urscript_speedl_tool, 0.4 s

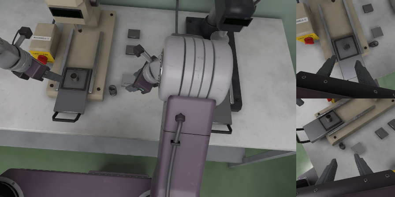R -25 686 357, -42 88 24, 44 -4 90, 51. L -313 664 373, 18 94 27, 83 0 -56, 56. Camera 865, 4 92 39, 100 -4 0

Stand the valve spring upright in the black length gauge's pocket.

speedl(in_tool([0.059, -0.015, 0.195, 0.20, -0.27, -0.22]), a=5) # right
rq_move(136) # right
speedl(in_tool([0.000, -0.001, 0.000, 0.00, 0.00, 0.00]), a=5) # left
rq_move(124) # left
